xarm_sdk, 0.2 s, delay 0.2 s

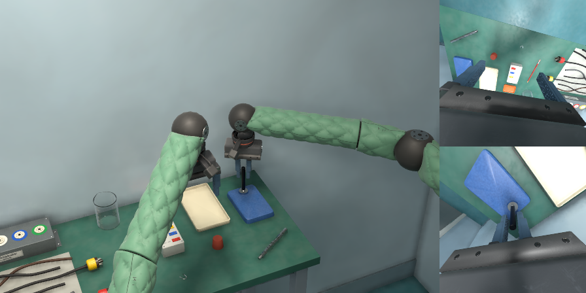R 933 187 93, 0 0 -100, 52 85 0, 19. L 683 438 275, 0 0 -100, 0 100 0, 110. Camera -558 855 1364, 76 -30 -58, -38 -92 -2
right.set_servo_cartesian([933.0, 186.6, 92.5, 180.0, 0.1, 148.7])
right.set_gripper_position(150)
left.set_servo_cartesian([682.8, 437.9, 275.3, -179.9, -0.1, 180.0])
left.set_gripper_position(850)

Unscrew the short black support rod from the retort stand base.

right.set_servo_cartesian([933.4, 187.6, 91.7, 180.0, -0.1, 97.2])
left.set_servo_cartesian([682.8, 437.9, 274.8, -180.0, -0.1, 180.0])
